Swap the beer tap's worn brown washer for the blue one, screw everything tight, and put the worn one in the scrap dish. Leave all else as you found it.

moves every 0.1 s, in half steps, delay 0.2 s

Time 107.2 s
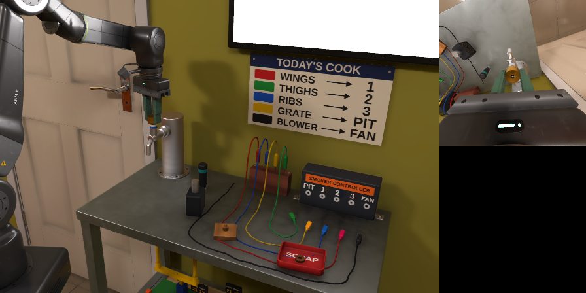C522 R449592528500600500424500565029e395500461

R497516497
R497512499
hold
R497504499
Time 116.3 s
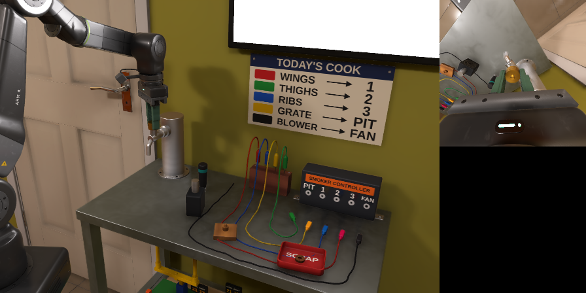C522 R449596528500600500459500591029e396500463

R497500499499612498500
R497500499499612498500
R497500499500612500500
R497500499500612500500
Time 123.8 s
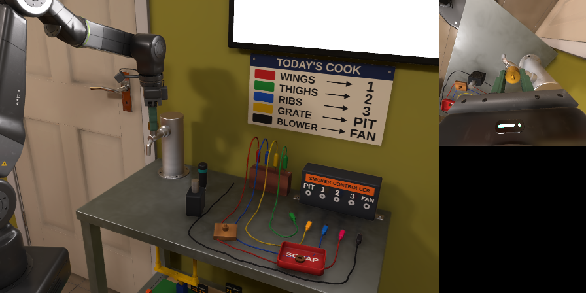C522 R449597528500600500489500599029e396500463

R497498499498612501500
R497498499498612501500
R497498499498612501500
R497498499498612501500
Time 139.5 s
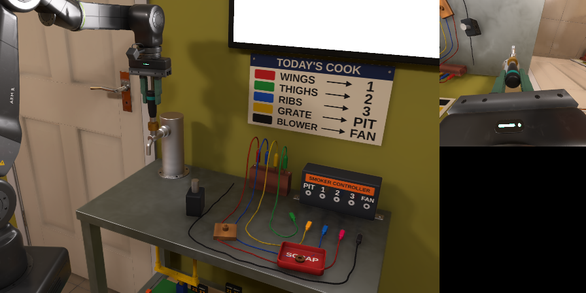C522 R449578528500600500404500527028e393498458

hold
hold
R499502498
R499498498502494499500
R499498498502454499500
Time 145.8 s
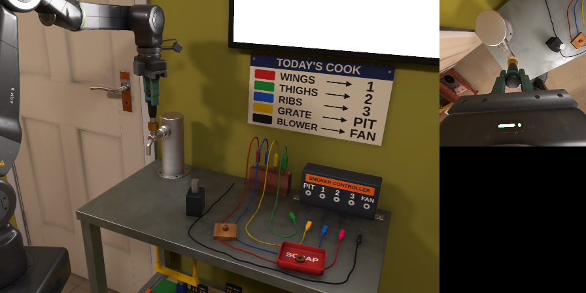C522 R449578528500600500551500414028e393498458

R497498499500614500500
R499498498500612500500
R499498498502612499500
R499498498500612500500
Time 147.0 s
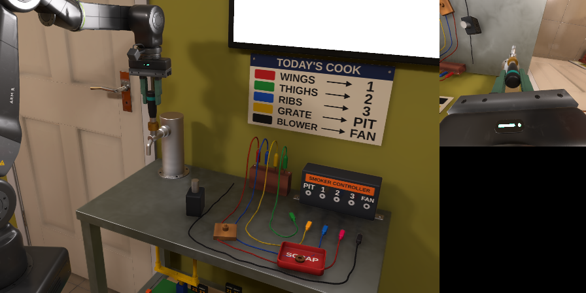C522 R449578528500600500403500526028e393498458

hold
R497498497500492500500
R497498499500454500500
R497498499500412500500
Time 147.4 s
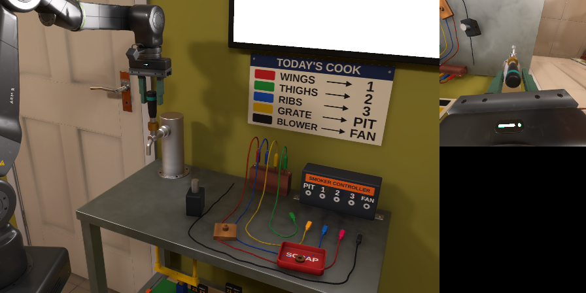C522 R449578528500600500404500527040e393498458

R497500499500392500500
R497500499500388500500
R499498498502388499500
R499498498502388499500
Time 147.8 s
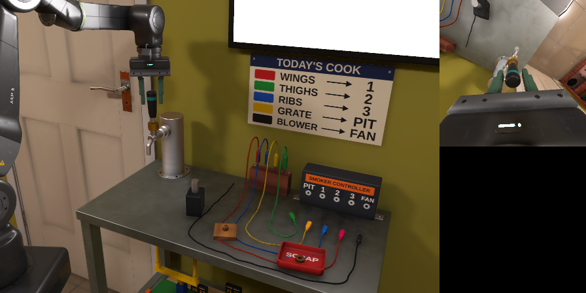C522 R449578528500600500403500474040e393498458

R499498496500388500500
R497498499499388498500
R497498499500386500500
R497498499500386500500
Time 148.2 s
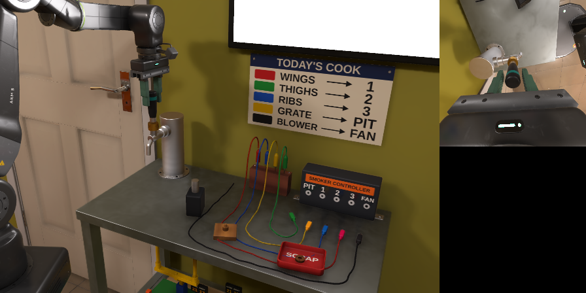C522 R449578528500600500454500411040e393498458

R499498498500388500500
R499498498500388500500
R497500499500388500500
R497500499500388500500
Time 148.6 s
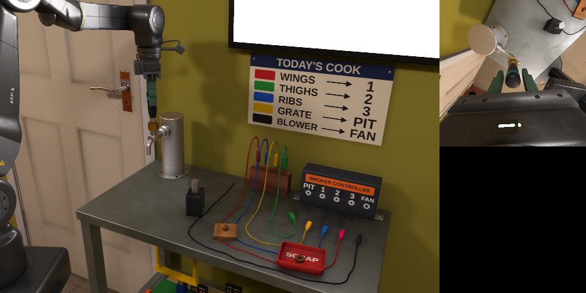C522 R449578528500600500536500407040e393498458

R497498497502388499500
R499498496502388499500
R499498498499388498500
R499498498499388498500
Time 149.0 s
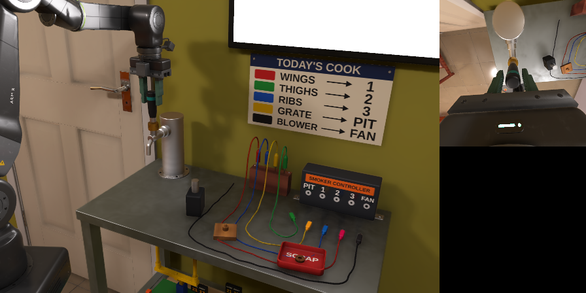C522 R449578528500600500593501464040e393498458

R497498499500388500500
R497498499500388500500
R497500499500386500500
R499500498502386499500
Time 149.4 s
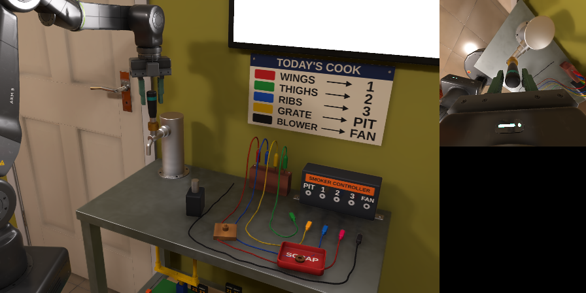C522 R449578528500600500590500544040e393498458

R499498498502388499500
R497498499499388498500
R497498499499388498500
R497498499500388500500
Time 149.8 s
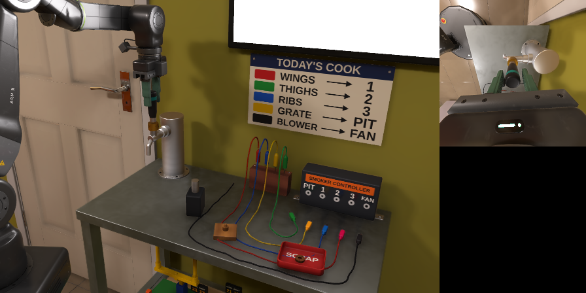C522 R449578528500600501527500596040e393498458

R499498496500388500500
R499498496500396500500
R497498499502434499500
R497498499502476499500
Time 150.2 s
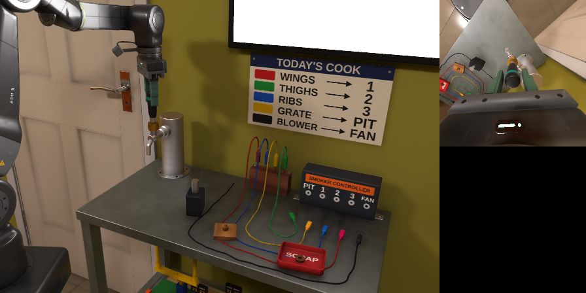C522 R449578528500600500447500585040e393498458

R497498499500496500500
R499498498500500500460
hold
hold
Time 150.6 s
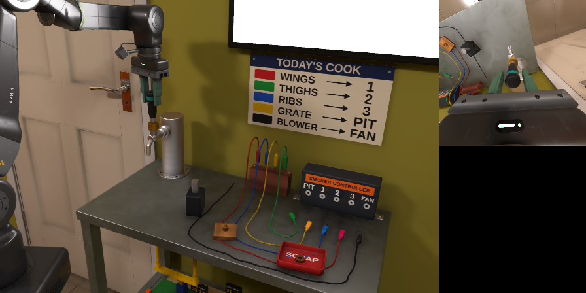C522 R449578528500600500424500565040e393498458

hold
hold
hold
hold
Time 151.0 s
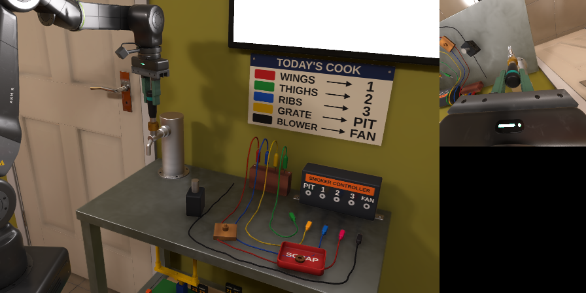C522 R449578528500600500424500565028e393498458

hold
R497500499500546500500
R497500499500592500500
R499500498500610500500
R499500498500612500500
R499500498501614502500
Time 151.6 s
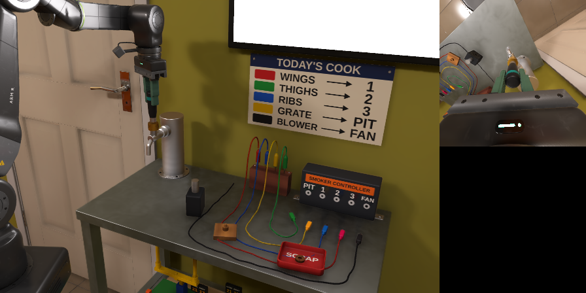C522 R449578528500600500450500586028e393498458

R499500498501612502500
R497500499501612502500
R497500499501612502500
R497500499501612502500
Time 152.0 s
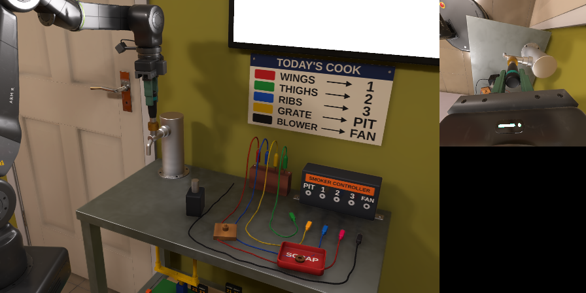C522 R449578528500600500530500595028e393498458

R497500499501612502500
R499500498501612502500
R499500498501612502500
R497500499502614499500
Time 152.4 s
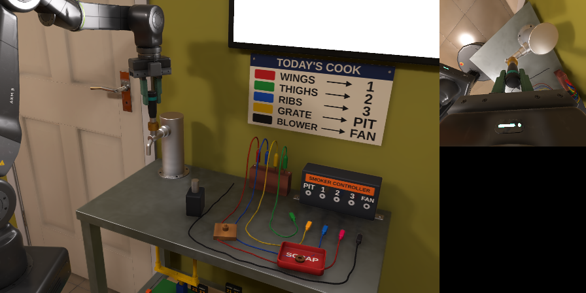C522 R449578528500600500591500542028e393498458

R497500499502614499500
R497500499503612501500
R497500499502612499500
R497500499502612499500
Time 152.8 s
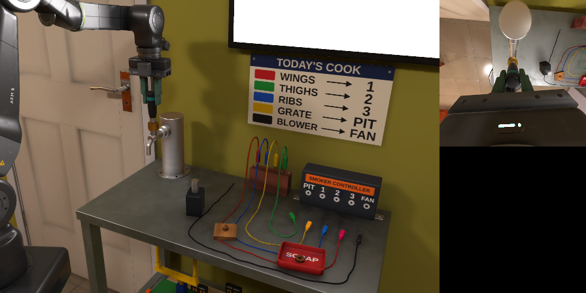C522 R449578528500600500592500460028e393498458

R497500499502612499500
R497500499502612499500
R497500499502612499500
R497500499502612499500
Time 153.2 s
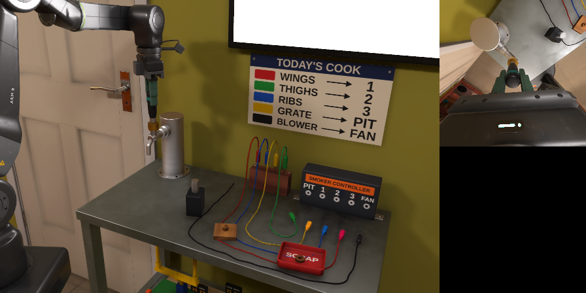C522 R449578528500600500533500405028e393498458

R497500499502612499500
R497500499500612500500
R497500499500614500500
R497500499502614499500
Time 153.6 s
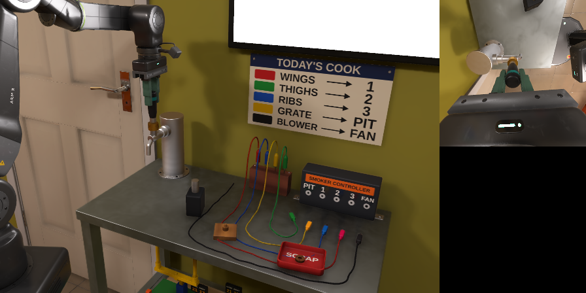C522 R449578528500600500452500412028e393498458

R497500499500612500500
R497500499500612500500
R497500499500604500511
R497500499500566500500
